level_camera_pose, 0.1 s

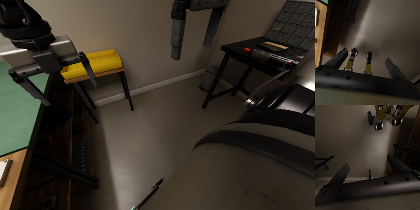R 87 104 289, 0 100 0, -77 0 -63, 110. L -236 199 239, 0 100 0, 77 0 64, 110. Base. Head -39 47. Camera 444, 0 73 68, 100 0 0
R522526322500600500423500437110 L441550310500600500577500564110 B500500500 E500500

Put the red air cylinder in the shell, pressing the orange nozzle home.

B551500495
